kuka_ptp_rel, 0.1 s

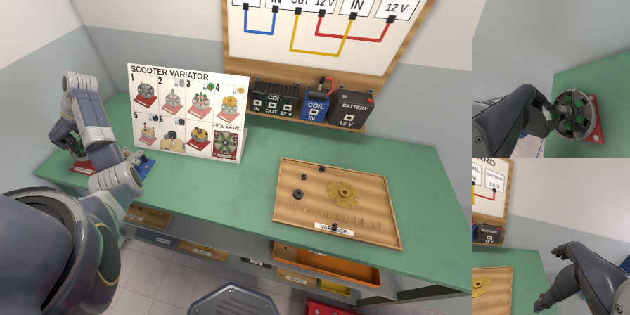R joints 97 50 -26 130 71 -100 27, 338 -408 1130, 46 15 -87, 81 -46 36, 96, tips 15 -12 123, 21 106 124, 4 106 125, -13 107 122, -28 104 102. L joints 42 55 7 52 -43 -99 67, 381 666 893, -7 -5 -100, 57 -82 0, 3, tips 15 -33 124, 16 -57 125, 6 -45 62, -10 -43 56, -22 -42 51. Torso joints 568. Base. Head 18 52. Camera 104 24 1422, 59 19 -78, 31 -95 0

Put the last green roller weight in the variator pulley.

L: PTP_REL {A1 -0.01, A2 -0.37, A3 0.06, A4 -0.26, A5 0.05, A6 0.50, A7 0.39}
L: GRIP(0.0)
